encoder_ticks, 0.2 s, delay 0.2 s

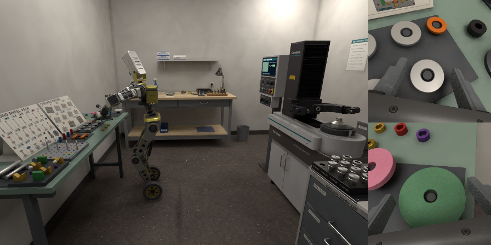R joints 95 79 -121 118 -150 29 64, 491 -317 26, 75 17 -64, 22 -98 0, 110. L joints 83 57 -112 123 -154 30 59, 451 109 6, 56 -52 -64, -68 -74 0, 66. Torso joints 406. Base. Camera -49 2057 501, -16 -95 -27, -99 17 0
3131,2948,673,3392,339,2380,2771,110,2994,2696,770,3446,291,2393,2724,66,406,0,0,2048

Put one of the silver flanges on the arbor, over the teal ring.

3119,2944,674,3387,318,2375,2790,110,2964,2698,793,3439,288,2394,2711,66,405,0,0,2048
